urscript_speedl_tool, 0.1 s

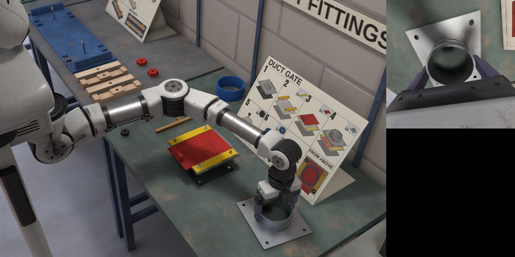R 241 991 802, 0 100 0, 93 0 36, 101. Base. Camera 1030, 0 65 76, 100 -1 0

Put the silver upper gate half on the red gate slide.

speedl(in_tool([0.007, -0.003, -0.044, 0.00, 0.00, 0.00]), a=5)
rq_move(42)
set_base([0.000, 0.000, 0.00])
